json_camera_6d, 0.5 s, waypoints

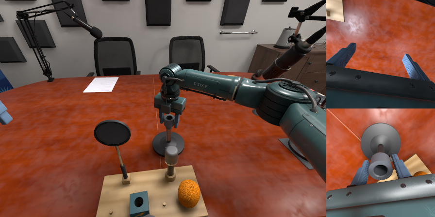R 24 58 580, 0 81 58, 91 25 -34, 53. L -431 26 323, 0 81 58, -100 5 -8, 110. Base. Camera 523, 0 -81 -58
{"right": {"position": [0.024, 0.058, 0.580], "rotation": [0.419, -0.528, 0.739, 0.908, 0.247, -0.338], "gripper": 0.053}, "left": {"position": [-0.431, 0.026, 0.323], "rotation": [0.091, 0.582, -0.808, -0.996, 0.051, -0.075], "gripper": 0.110}, "base": [0.000, 0.000, 0.000]}

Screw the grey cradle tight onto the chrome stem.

{"right": {"position": [0.024, 0.057, 0.580], "rotation": [-0.638, -0.452, 0.624, 0.770, -0.370, 0.520], "gripper": 0.053}, "left": {"position": [-0.431, 0.026, 0.323], "rotation": [0.091, 0.582, -0.808, -0.996, 0.051, -0.075], "gripper": 0.110}, "base": [0.000, 0.000, 0.000]}
